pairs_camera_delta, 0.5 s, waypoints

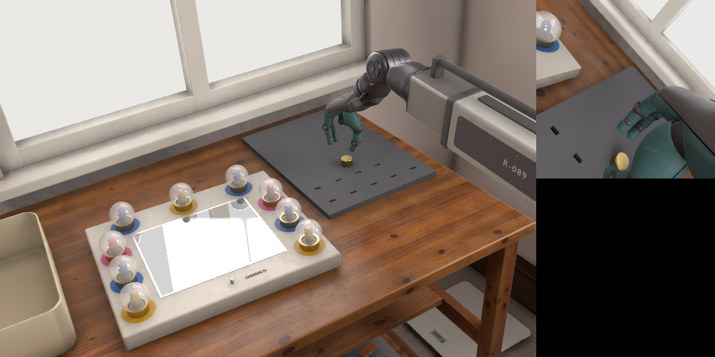R 165 -82 1363, 9 84 54, -68 -35 65, 42, tips 15 19 122, 24 76 123, 6 76 123, -9 32 78, -18 32 71. Base. Camera 1566, -10 -84 -54

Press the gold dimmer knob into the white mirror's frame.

position x=+17 y=+1 z=+51 rotation rx=+0.8 ry=+5.1 rz=+2.9 grip=+1 thumb thumb_x=+0 thumb_y=+0 thumb_z=+0 index index_x=+0 index_y=+0 index_z=+0 middle middle_x=+0 middle_y=+0 middle_z=+0 ring ring_x=+0 ring_y=-1 ring_z=+0 little little_x=+1 little_y=+0 little_z=+1 | base forward=+0 left=+0 turn_left=+0.0
